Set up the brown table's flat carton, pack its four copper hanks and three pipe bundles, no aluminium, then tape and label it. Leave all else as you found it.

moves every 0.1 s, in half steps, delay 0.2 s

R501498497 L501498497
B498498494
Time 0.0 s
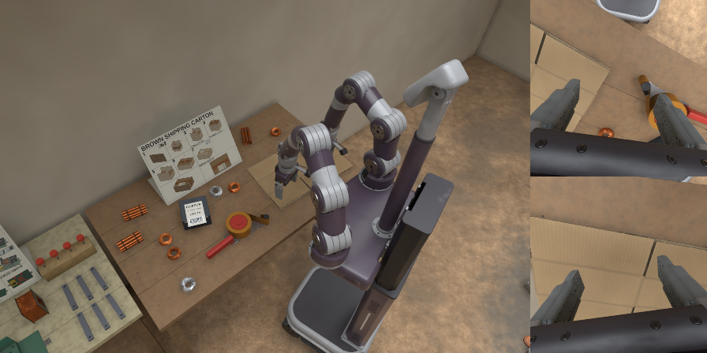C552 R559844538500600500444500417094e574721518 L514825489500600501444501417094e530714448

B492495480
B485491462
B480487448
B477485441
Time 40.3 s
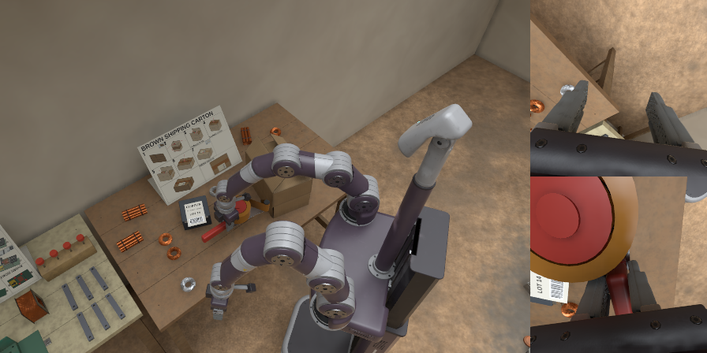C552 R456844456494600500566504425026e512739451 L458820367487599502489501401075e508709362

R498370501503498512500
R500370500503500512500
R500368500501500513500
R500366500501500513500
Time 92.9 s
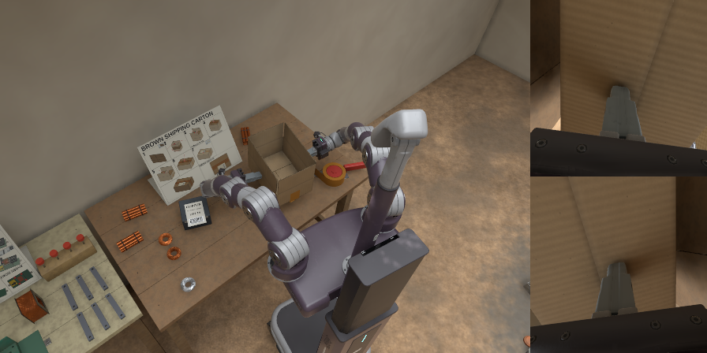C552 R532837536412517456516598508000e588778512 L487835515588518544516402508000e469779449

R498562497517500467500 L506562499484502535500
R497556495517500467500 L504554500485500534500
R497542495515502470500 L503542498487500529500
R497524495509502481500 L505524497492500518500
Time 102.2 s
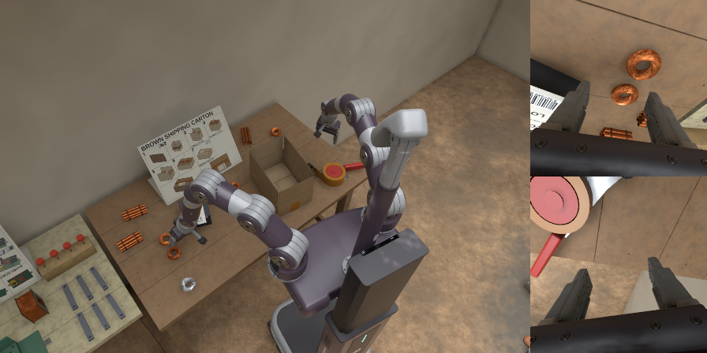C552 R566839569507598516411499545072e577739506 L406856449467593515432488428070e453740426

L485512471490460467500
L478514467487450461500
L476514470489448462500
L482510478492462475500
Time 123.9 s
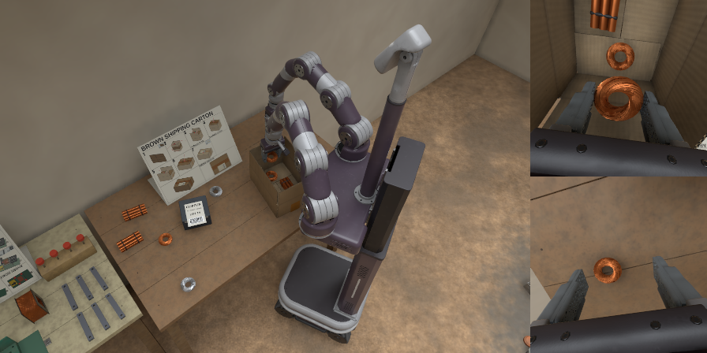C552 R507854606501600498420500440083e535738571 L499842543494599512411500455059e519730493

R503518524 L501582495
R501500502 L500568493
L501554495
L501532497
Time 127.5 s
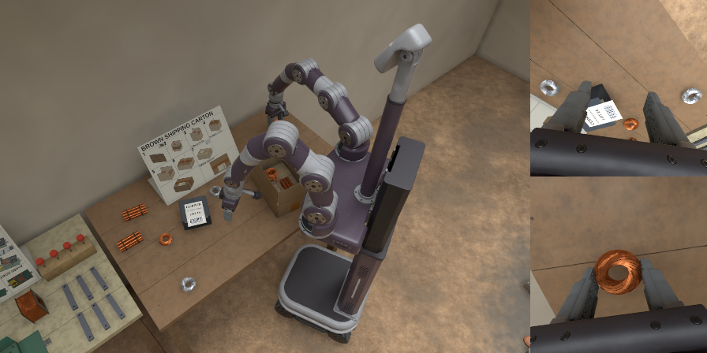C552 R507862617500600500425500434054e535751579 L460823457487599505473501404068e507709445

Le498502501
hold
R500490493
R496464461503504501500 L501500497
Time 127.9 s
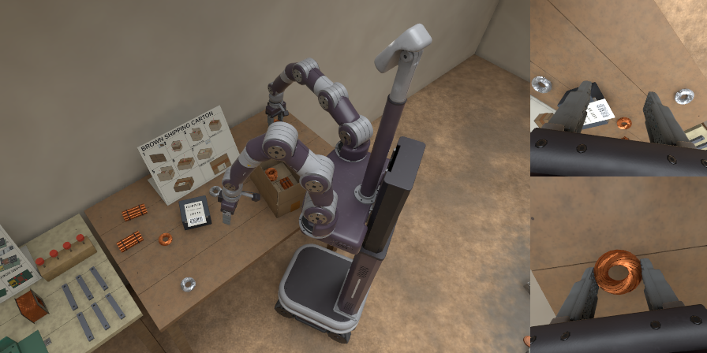C552 R507862617500600500425500434054e535751579 L460823456487599504475500403068e506710443

R492434428504508502500
R490418408505510504500
R493418405504510502500
R491420406504510502500
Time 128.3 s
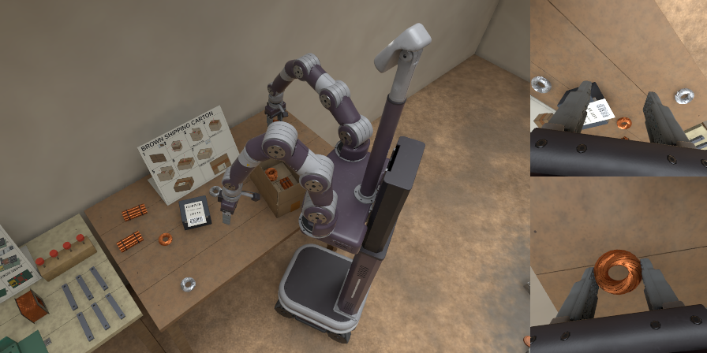C552 R506853607499600502422500437054e535742574 L459823456487599504475500403068e506710444

R490420408502512503500
R492420407502512503500
R492420407504512502500
R491422406504514502500
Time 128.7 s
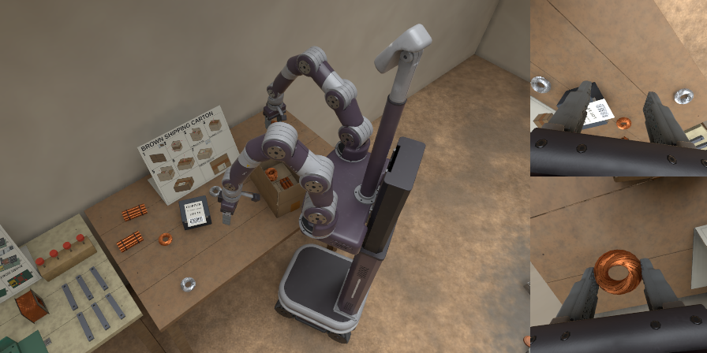C552 R504836588496600507417500444054e537724558 L459823456487599504475500403068e506710444

R493430402504516502500
R498452394502516503500
R500476386502514503500
R502498381501506502500
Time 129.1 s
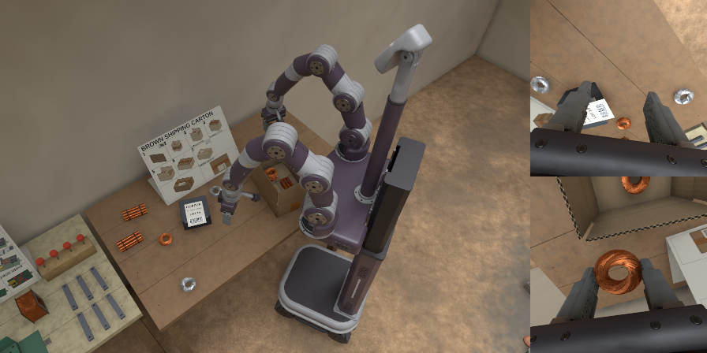C552 R501821567495599512412501453054e544711541 L459823455487599504475500403068e506710444

R502520390500496500500
R502562429
R502598476
R500616500e419570515
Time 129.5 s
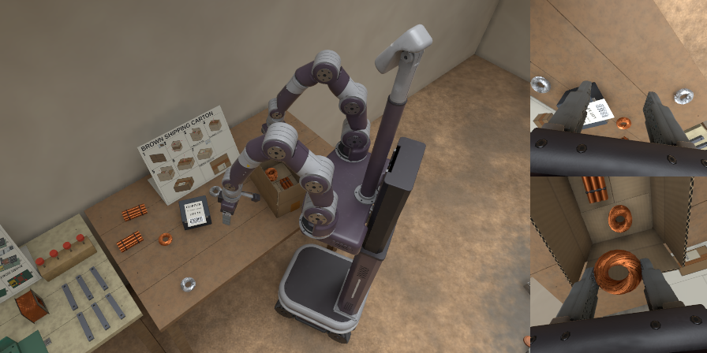C552 R501821546494599514410501456054e546708528 L459823455487599504475500403068e506710444

R501616502499500503500e424578517
R502608499e446588511 Le497496502
R503596498
R502578499
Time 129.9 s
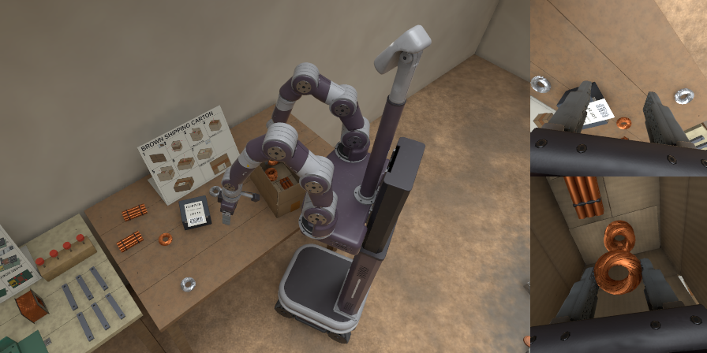C552 R501845543495599512411501455054e530722530 L459823456487599504475500403068e506710444

R502560499
R502532499
hold
R503502501
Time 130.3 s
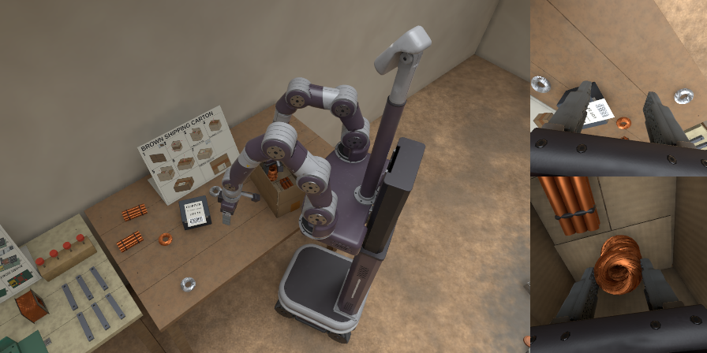C552 R502863543494599512411500455054e525738531 L459823455487599504475500403068e506709444

hold
hold
R503498501500500500500
hold
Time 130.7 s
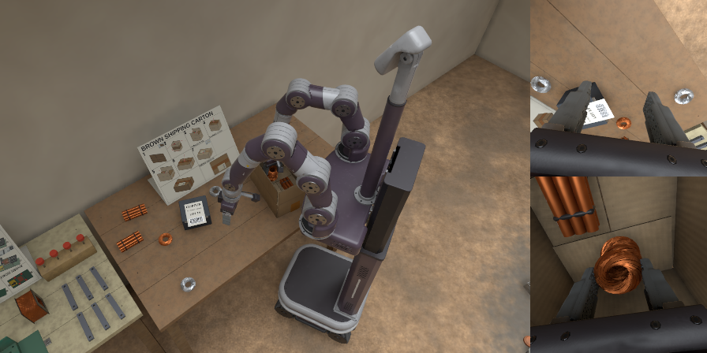C552 R502864543494599512411500455054e525739531 L459823455487599504475500403068e506709444

R500498500
hold
R500498500500500500510 L501500497
R502498499500500500509 L480512470494518501500
L453528435487540501500
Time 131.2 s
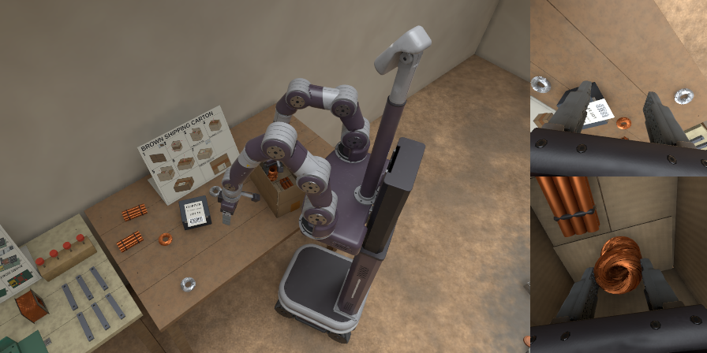C552 R502864543494599512411500455054e525739531 L459823455487599504475500403068e506709444

R502480499 L438540414485554497500
R500454500 L435542409485558497503
R502430499 L435542409485560497500
R504416500 L438540411485562497500
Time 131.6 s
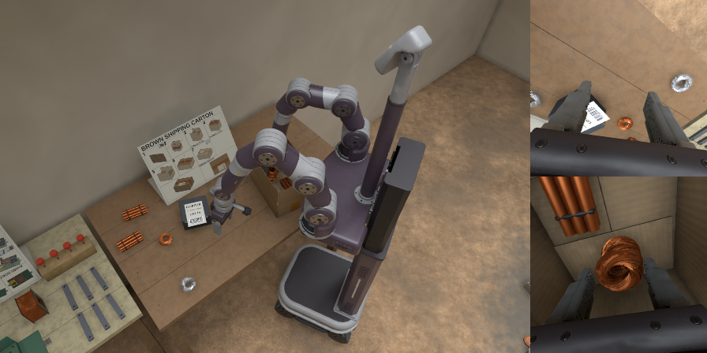C552 R502862543494599512411500455063e525738531 L451828444488599500452494413068e497714440

R505404501502500499500 L439538413484562496500
R504400500 L439536415485562495500
R503398498499500498500 L440536417487562494500
R505398497 L443536420489562493500
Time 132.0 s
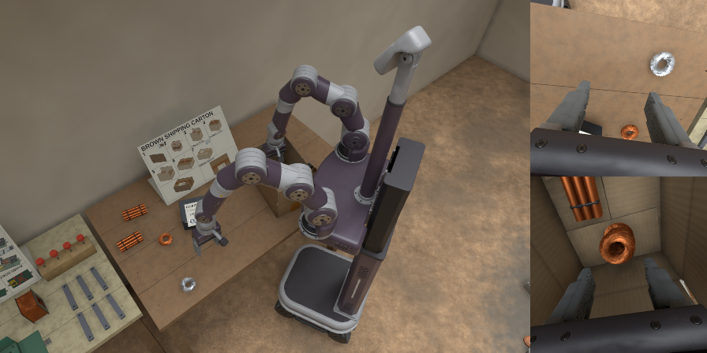C552 R501847543493599512411500455063e530722530 L439836427490599495422490439071e484725431

R506408499 L444534421489562493500
R504422500 L443534422489562493500
R503452501 L444534424490562492500
R503480501 L447534426492560491500
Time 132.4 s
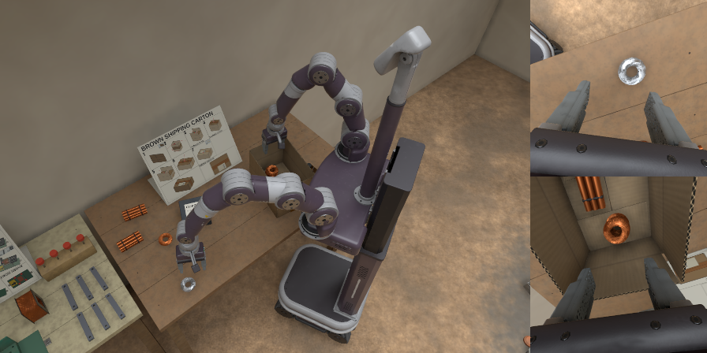C552 R501826543493599513411500455063e545709527 L426844410494599491402492481071e474737422

R501496502 L464522451494542494500
L486508480
hold
hold
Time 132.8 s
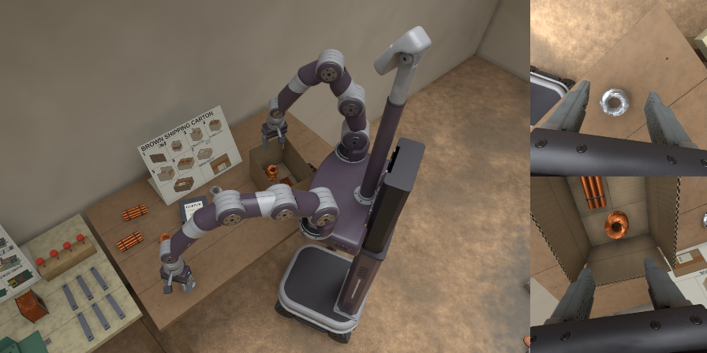C552 R501818542494599513411500455063e549706526 L415852393498599488404501527071e468752415

hold
hold
R501500502
R502500503 L501496502
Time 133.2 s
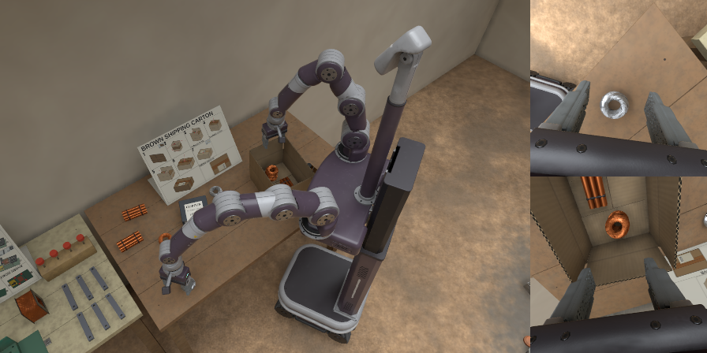C552 R502818543494599513411500455063e549706526 L414852393497599487404500528071e468752415

L502496503
R504498502
hold
hold
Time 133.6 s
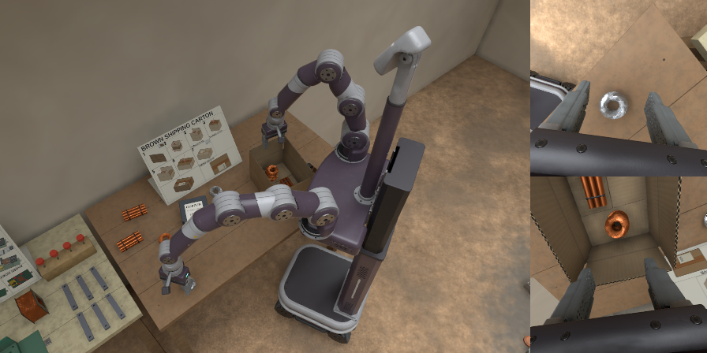C552 R501818543494599513411500455063e549706526 L414852393496599487404500528071e468752415

B500501498
B500505492
B500511482
B501519471
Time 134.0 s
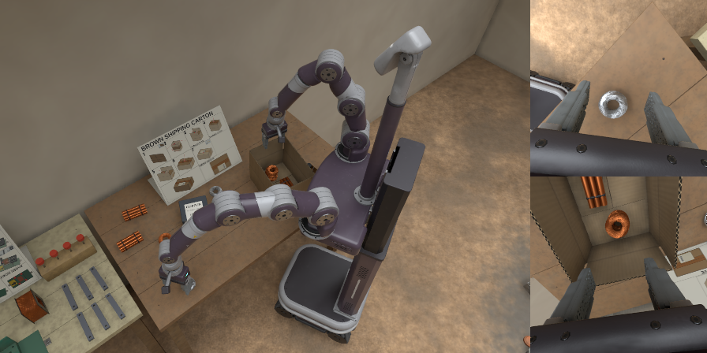C552 R502818543494599513410500456063e549706526 L414852394496599487404500528071e468752415

B501525461
B501531451
B502537442
B503541435
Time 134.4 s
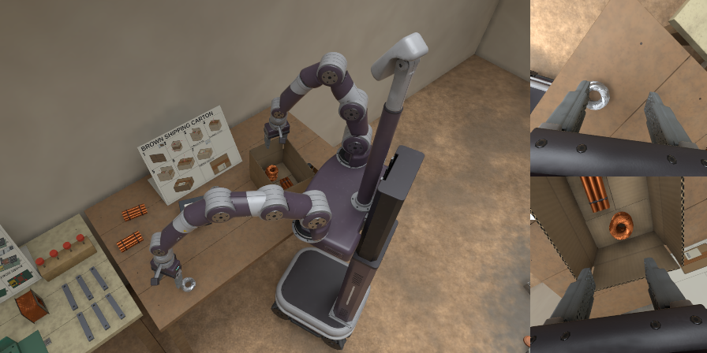C552 R504818542495599513407500463063e550706522 L405852400495599487407500536071e460752418

B503544430
B503547425
B503550421
B504551419
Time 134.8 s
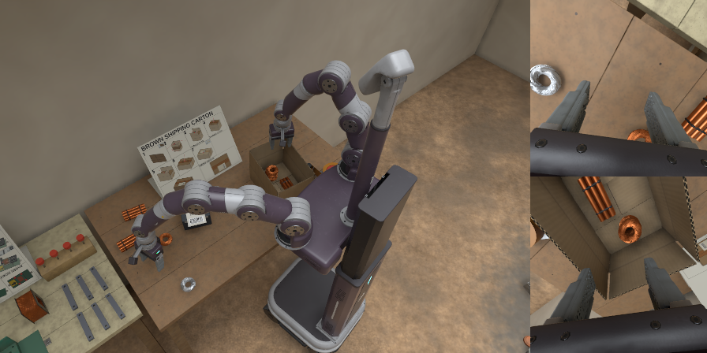C552 R511818539498599514401500483063e551706511 L383852421493599488416500555071e444752425

B504550421
B504550422
B504548424
B503545428
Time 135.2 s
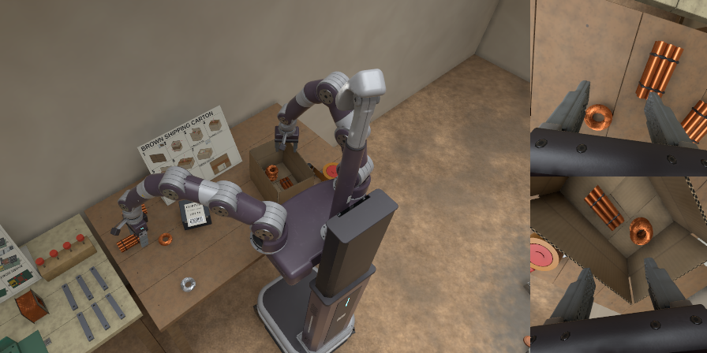C552 R517818533501599514400500507063e549706497 L365852450490599491432500573071e425752439

B502541434
B502536443
B502531451
B501526459
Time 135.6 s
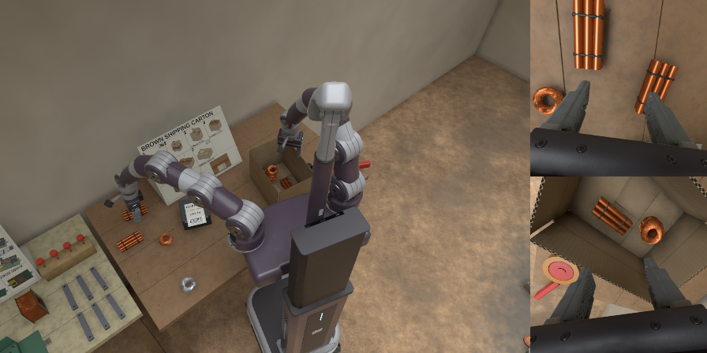C552 R521818528504599513404500528063e545706485 L355852477489599493448500586071e412752455

B501519469
B500512481
B500505492
hold
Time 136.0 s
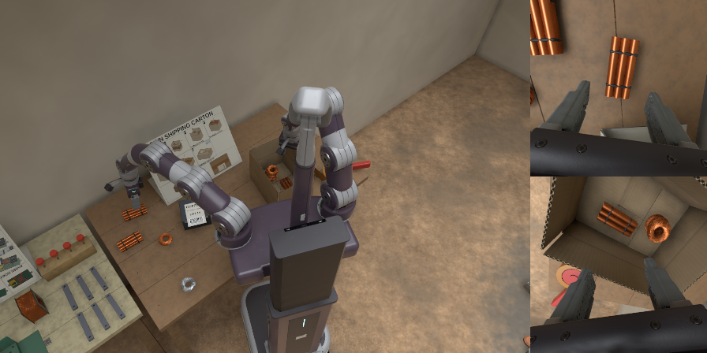C552 R523818525506599513408500538063e542706479 L352852493488599494458500591071e405752466

hold
hold
hold
hold
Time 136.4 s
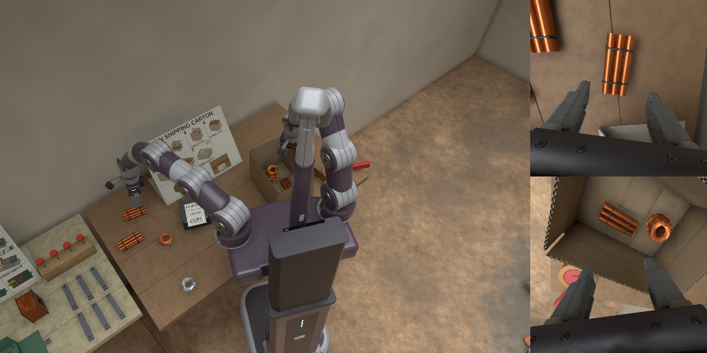C552 R524818525506599513408500539063e541706478 L353852494487599494459500591071e405752467

hold
hold
R554506501498494501500 L506528499
R603514505498488501500 L510558497
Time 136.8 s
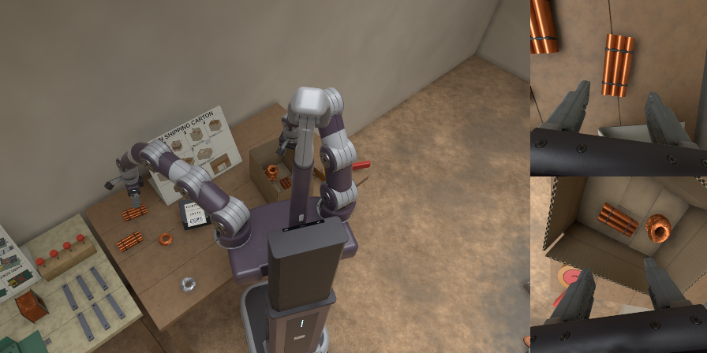C552 R523818525506599513408500539063e541706478 L352852494488599494459500591071e405752467

R624518506498486501500 L511570496
R626516505500488500500 L508566498
R626516505502490499500 L505560497
R626516505501490497500 L502548496
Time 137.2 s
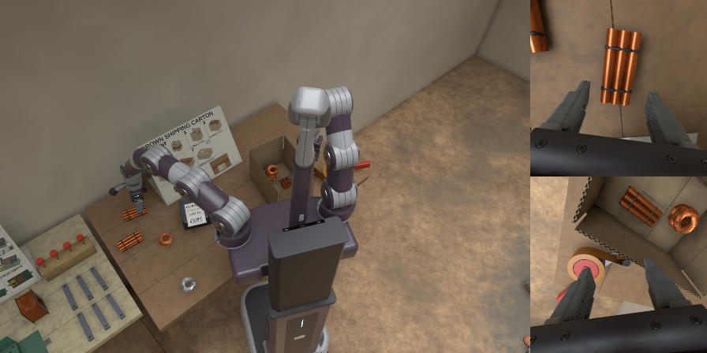C552 R543821526503599512405499531063e549706480 L354864494488599494459501591071e403759468

R626516505502488496500 L502530496
R620514506502490496500 L502512499501500502467
R578508503502494496500
L502498499
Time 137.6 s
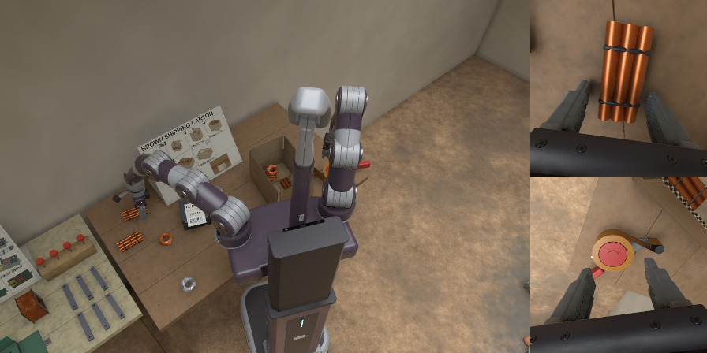C552 R569824527502599513403499523063e561707483 L354873493488599494459500591068e402768469

R505500497
hold
hold
hold
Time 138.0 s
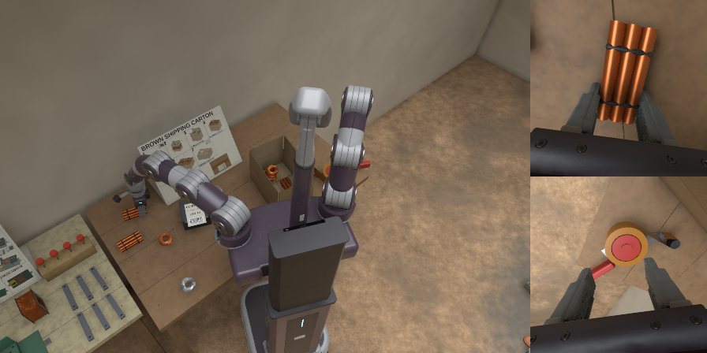C552 R576825527503599514402500521063e565708484 L354873493487599494459500591046e402768469

hold
L502494499
L502470499
L502440499
L502426499
